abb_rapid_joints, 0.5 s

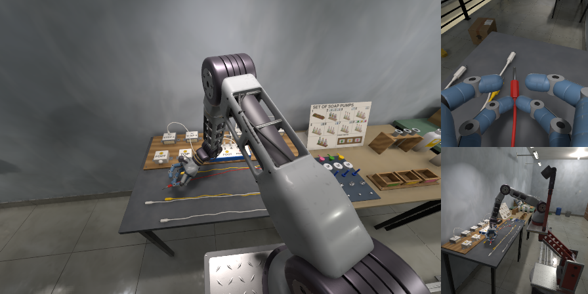R joints -19 63 102 77 62 -73, 637 371 76, -34 79 -50, 92 40 0, 22, tips 18 -19 131, 18 19 130, -18 9 145, -18 -9 145. Torso joints 517. Base. Head -6 45. Camera 231 182 692, 71 -7 -70, -10 -100 0
MoveAbsJ [-18.9,62.8,102.2,77.3,62.0,-72.9], vmax, fine, tool0;
g_MoveTo 22.5;
Set_thumb [18.4,-19.3,130.7];
Set_index [18.4,19.2,130.4];
Set_middle [-18.4,8.5,144.7];
Set_ring [-18.4,-8.5,144.8];
Set_torso [517.3];
Set_base [0.0,0.0,0.0];
Set_head [-5.7,44.7];

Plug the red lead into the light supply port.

MoveAbsJ [-16.7,59.9,102.5,70.9,61.1,-68.7], vmax, fine, tool0;
Set_thumb [18.4,-19.3,130.8];
Set_index [18.4,19.6,130.5];
Set_middle [-18.4,-10.5,134.4];
Set_ring [-18.4,11.0,134.0];
Set_head [-5.8,44.7];
